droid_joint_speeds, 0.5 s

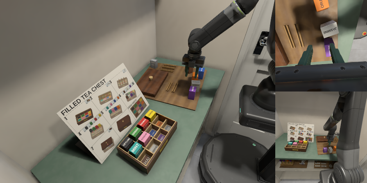R joints -5 29 106 0 44 97, 452 -27 137, 1 1 -100, -100 4 -1, 42. Torso joints 473. Base. Camera 348 755 667, 41 -65 -64, -89 -45 -11

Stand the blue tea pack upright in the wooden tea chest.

[0.69, 0.09, -0.02, 0.01, -0.07, -0.77, 0.62, 0.000, 0.000, 0.000, 0.000]
